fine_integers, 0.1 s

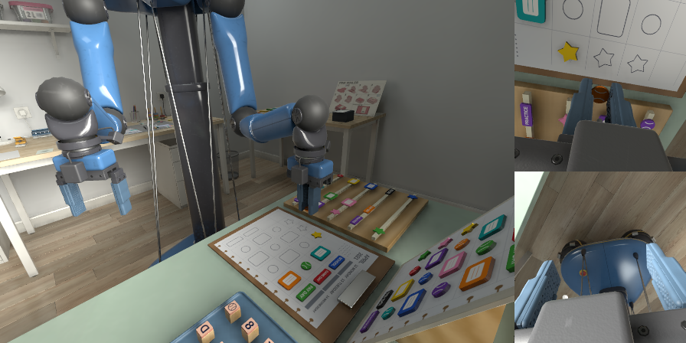R 500 -27 117, 0 0 -100, 0 -100 0, 94. L 414 424 58, -1 1 -100, -71 -71 0, 19. Base. Camera 936 339 362, -93 -6 -37, -5 100 -5
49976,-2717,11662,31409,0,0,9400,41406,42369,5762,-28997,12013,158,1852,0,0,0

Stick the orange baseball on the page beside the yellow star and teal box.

49982,-2714,11652,31414,0,-4,9400,46194,41212,5228,-28999,12015,34,37,0,-10,-2
